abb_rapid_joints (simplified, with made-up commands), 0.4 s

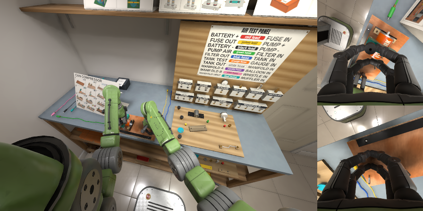R joints -42 22 37 40 138 123 106, 477 160 32, 0 1 -100, 29 96 1, 0, tips 19 -4 145, 18 5 145, -18 5 145, -18 -4 145. L joints 21 -18 81 51 64 -153 -112, 460 344 123, 0 0 -100, 91 42 0, 19, tips 20 18 146, 18 -18 146, -18 -5 141, -18 5 141. Torso joints 756. Base. Camera 106 19 742, 66 15 -74, 23 -97 0
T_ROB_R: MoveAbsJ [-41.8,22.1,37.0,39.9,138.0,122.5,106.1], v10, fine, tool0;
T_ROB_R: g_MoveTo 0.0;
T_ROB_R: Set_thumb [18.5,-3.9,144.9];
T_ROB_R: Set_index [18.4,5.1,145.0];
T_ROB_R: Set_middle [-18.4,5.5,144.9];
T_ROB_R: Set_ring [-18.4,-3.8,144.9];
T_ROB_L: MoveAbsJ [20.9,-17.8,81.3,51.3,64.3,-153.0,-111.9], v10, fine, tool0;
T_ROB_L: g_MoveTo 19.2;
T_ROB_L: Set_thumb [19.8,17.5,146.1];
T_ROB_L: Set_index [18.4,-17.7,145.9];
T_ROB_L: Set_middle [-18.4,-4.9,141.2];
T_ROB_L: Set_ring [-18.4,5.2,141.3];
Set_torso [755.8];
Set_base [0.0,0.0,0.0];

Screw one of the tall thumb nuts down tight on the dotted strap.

T_ROB_R: MoveAbsJ [-41.8,22.6,34.3,40.7,138.7,120.8,107.1], v30, fine, tool0;
T_ROB_R: Set_thumb [18.4,21.9,129.7];
T_ROB_R: Set_index [18.4,-31.0,119.9];
T_ROB_R: Set_middle [-18.4,-29.7,120.7];
T_ROB_R: Set_ring [-18.4,31.1,120.7];
T_ROB_L: MoveAbsJ [21.0,-18.5,81.4,51.9,64.2,-152.7,-121.2], v10, fine, tool0;
T_ROB_L: g_MoveTo 3.8;
T_ROB_L: Set_thumb [17.9,-8.0,133.7];
T_ROB_L: Set_index [20.4,18.2,125.9];
T_ROB_L: Set_middle [-18.4,16.6,128.5];
T_ROB_L: Set_ring [-18.4,-16.4,128.6];
Set_base [-0.1,0.0,0.0];
